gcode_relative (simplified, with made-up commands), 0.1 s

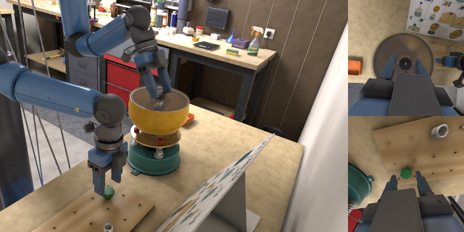R 528 -62 61, -1 -1 -100, -1 -100 1, 52. L 519 174 256, 50 -5 -87, -10 -99 0, 54. Camera 904 -464 572, -40 79 -47, 85 51 12

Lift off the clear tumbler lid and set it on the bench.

T2 G91 G1 X0.3 Y0.2 Z0.9 A0.0 B0.0 C0.0 S14.0
